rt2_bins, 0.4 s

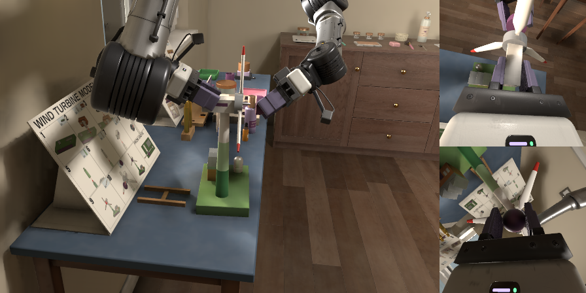R -94 116 265, 75 37 -55, -7 87 49, 42. L 28 121 281, -88 -7 -48, -8 100 0, 28. Base. Camera -99 995 581, 11 -90 -43, -99 -13 3

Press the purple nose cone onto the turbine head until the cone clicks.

0 130 128 128 128 128 128 168 128 128 128 128 128 128 211 128 128 128
